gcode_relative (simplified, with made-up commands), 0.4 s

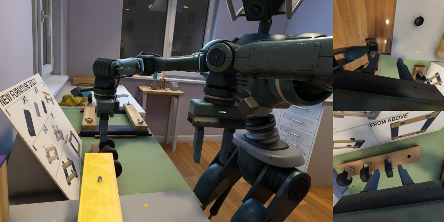R 522 -52 106, 0 0 -100, 3 -100 0, 50. L 314 262 170, 0 0 -100, 99 -15 0, 49. Base. Camera 563 661 370, -32 -92 -23, -95 30 11

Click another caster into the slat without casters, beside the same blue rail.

T1 G91 G1 X0.9 Y0.3 Z-42.1 A0.0 B0.0 C0.0 S42.4
